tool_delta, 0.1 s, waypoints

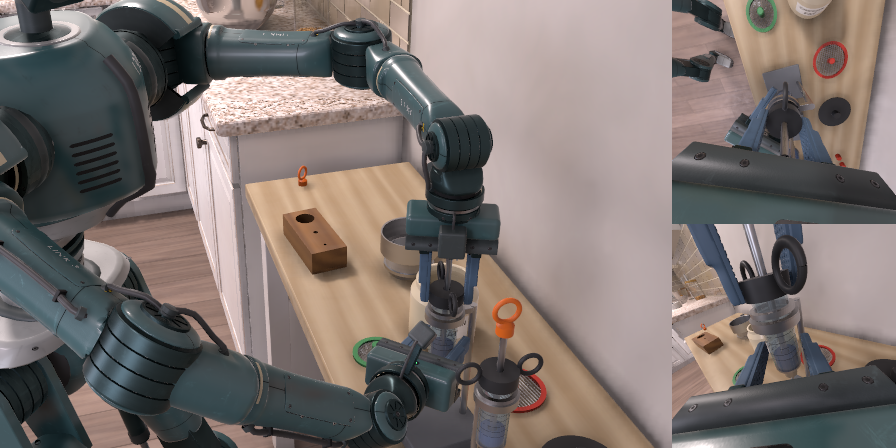R 140 683 860, 48 13 87, 87 -1 -49, 46. L 140 604 859, 0 100 0, 99 0 -11, 44. Base. Camera 847, 0 51 86, 100 0 0

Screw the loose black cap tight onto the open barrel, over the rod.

R500500500501500501500 L501500500500500470490 B500500500
